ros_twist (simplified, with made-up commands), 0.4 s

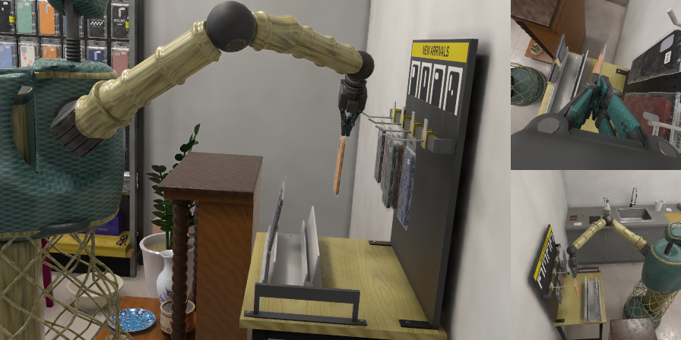R 876 -192 461, 13 48 -87, 94 -34 -5, 1. Base. Camera 96 -1779 717, 28 93 -23, 96 -28 5

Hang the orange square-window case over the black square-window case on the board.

twist: {linear: {x: 0.139, y: 0.116, z: 0.094}, angular: {x: -0.03, y: -0.06, z: 0.01}}
gripper: {position: 0.000}
cmd_vel: {linear: {x: 0.000, y: 0.000}, angular: {z: 0.000}}
